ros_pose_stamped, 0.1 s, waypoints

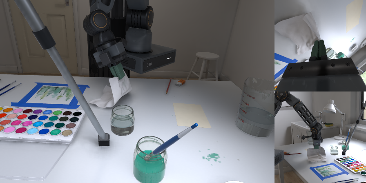R 279 -343 100, 41 19 -89, 81 38 45, 2. Camera 759 -800 358, -59 68 -43, 74 67 5
pose: {position: {x: 0.2787, y: -0.3429, z: 0.1004}, orientation: {x: 0.523, y: 0.820, z: 0.196, w: 0.126}}
gripper: {position: 0.0017}

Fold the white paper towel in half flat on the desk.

pose: {position: {x: 0.2718, y: -0.3466, z: 0.1002}, orientation: {x: 0.523, y: 0.815, z: 0.208, w: 0.133}}
gripper: {position: 0.0033}
